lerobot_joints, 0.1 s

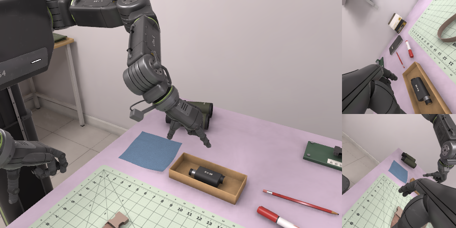R joints 83 67 -83 103 117 -68 -55, 470 -239 163, 0 0 -100, 9 100 0, 81, tips 13 -11 103, 20 89 104, 5 90 105, -9 33 56, -18 33 50. L joints 97 9 -110 70 62 -76 73, 644 56 133, -5 25 -97, -98 -17 0, 61, tips 13 11 103, 13 -89 104, 5 -36 63, -9 -33 56, -18 -32 50. Torso joints 790. Base. Camera 891 -463 560, -42 74 -52, 87 50 0
{"right_j1.pos": 83.2, "right_j2.pos": 67.0, "right_j3.pos": -83.1, "right_j4.pos": 102.8, "right_j5.pos": 117.0, "right_j6.pos": -67.7, "right_j7.pos": -54.9, "right_grip.pos": 100, "right_thumb_x.pos": 12.7, "right_thumb_y.pos": -10.6, "right_thumb_z.pos": 103.2, "right_index_x.pos": 19.9, "right_index_y.pos": 88.9, "right_index_z.pos": 104.3, "right_middle_x.pos": 5.3, "right_middle_y.pos": 89.6, "right_middle_z.pos": 105.3, "right_ring_x.pos": -8.6, "right_ring_y.pos": 33.3, "right_ring_z.pos": 55.8, "right_little_x.pos": -17.9, "right_little_y.pos": 32.6, "right_little_z.pos": 50.2, "left_j1.pos": 97.0, "left_j2.pos": 9.3, "left_j3.pos": -109.7, "left_j4.pos": 70.0, "left_j5.pos": 62.4, "left_j6.pos": -76.5, "left_j7.pos": 73.2, "left_grip.pos": 75, "left_thumb_x.pos": 12.7, "left_thumb_y.pos": 10.6, "left_thumb_z.pos": 103.2, "left_index_x.pos": 13.1, "left_index_y.pos": -88.9, "left_index_z.pos": 103.9, "left_middle_x.pos": 4.8, "left_middle_y.pos": -36.5, "left_middle_z.pos": 62.6, "left_ring_x.pos": -8.6, "left_ring_y.pos": -33.3, "left_ring_z.pos": 56.2, "left_little_x.pos": -17.7, "left_little_y.pos": -32.4, "left_little_z.pos": 50.2, "t1.pos": 790.0, "forward.pos": 0.0, "left.pos": 0.0, "turn_left.pos": 0.0}

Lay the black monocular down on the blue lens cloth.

{"right_j1.pos": 83.2, "right_j2.pos": 67.1, "right_j3.pos": -83.1, "right_j4.pos": 102.8, "right_j5.pos": 117.0, "right_j6.pos": -67.7, "right_j7.pos": -55.0, "right_grip.pos": 100, "right_thumb_x.pos": 12.5, "right_thumb_y.pos": -10.3, "right_thumb_z.pos": 103.3, "right_index_x.pos": 19.9, "right_index_y.pos": 88.9, "right_index_z.pos": 104.3, "right_middle_x.pos": 5.3, "right_middle_y.pos": 89.6, "right_middle_z.pos": 105.3, "right_ring_x.pos": -8.6, "right_ring_y.pos": 33.4, "right_ring_z.pos": 56.1, "right_little_x.pos": -17.3, "right_little_y.pos": 32.6, "right_little_z.pos": 50.6, "left_j1.pos": 96.7, "left_j2.pos": 8.9, "left_j3.pos": -110.0, "left_j4.pos": 69.4, "left_j5.pos": 62.2, "left_j6.pos": -76.4, "left_j7.pos": 72.8, "left_grip.pos": 75, "left_thumb_x.pos": 12.6, "left_thumb_y.pos": 10.3, "left_thumb_z.pos": 103.3, "left_index_x.pos": 13.3, "left_index_y.pos": -89.0, "left_index_z.pos": 104.2, "left_middle_x.pos": 4.7, "left_middle_y.pos": -36.5, "left_middle_z.pos": 62.5, "left_ring_x.pos": -8.6, "left_ring_y.pos": -33.4, "left_ring_z.pos": 55.9, "left_little_x.pos": -17.5, "left_little_y.pos": -32.4, "left_little_z.pos": 50.1, "t1.pos": 789.9, "forward.pos": 0.0, "left.pos": -0.2, "turn_left.pos": 0.0}
